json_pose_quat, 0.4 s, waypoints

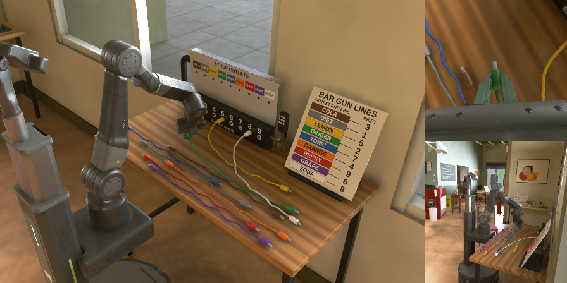R 508 47 69, 21 45 -87, 90 -43 0, 16. Base. Camera -513 -1095 1061, 59 58 -56, 70 -72 0
{"arm": {"position": [0.508, 0.047, 0.069], "rotation": [0.139, -0.816, -0.517, -0.217], "gripper": 0.016}, "base": [0.000, 0.000, 0.000]}

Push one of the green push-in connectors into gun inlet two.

{"arm": {"position": [0.540, 0.085, 0.087], "rotation": [0.107, -0.882, -0.395, -0.236], "gripper": 0.000}}
